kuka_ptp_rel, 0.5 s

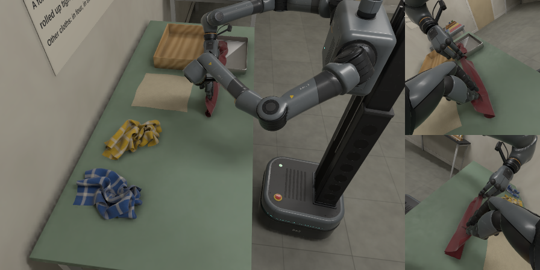R joints 65 47 -63 78 113 -72 -54, 583 -92 114, -17 -3 -99, -6 100 -2, 0, tips 16 37 125, 24 50 125, 6 48 125, -14 43 56. L joints 51 44 -47 86 98 -73 -43, 572 85 101, -16 -3 -99, -8 100 -2, 0, tips 16 -38 124, 24 -51 125, 6 -48 125, -14 -43 57. Torso joints 666. Base. Camera 361 1114 963, 16 -66 -73, -97 -24 1

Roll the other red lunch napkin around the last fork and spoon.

R: PTP_REL {A1 2.26, A2 -5.16, A3 -1.02, A4 -9.83, A5 0.76, A6 -1.60, A7 -4.19}
L: PTP_REL {A1 2.22, A2 -3.23, A3 -0.23, A4 -7.32, A5 0.21, A6 -1.11, A7 -3.61}
